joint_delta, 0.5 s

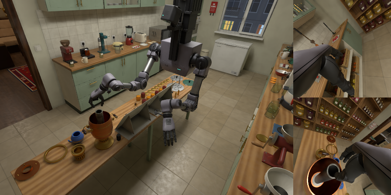R joints 45 -9 70 -30 -86 35, 680 -253 409, 0 0 -100, 81 -59 0, 42, tips 15 18 125, 23 75 125, 5 75 126, -11 40 66, -27 37 59. L joints 11 2 114 151 88 -159, 528 273 315, 4 25 -97, -83 -53 -17, 96, tips 15 12 123, 26 -105 124, 5 -106 125, -16 -106 122, -40 -102 103. Torso joints 610. Base. Camera 1188 607 1117, -65 -52 -55, -64 77 4

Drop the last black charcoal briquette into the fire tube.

R499500497500503502501t500500500i500500500m500500500r500501499l500500499 L498500496500495503500 T514 B500500500
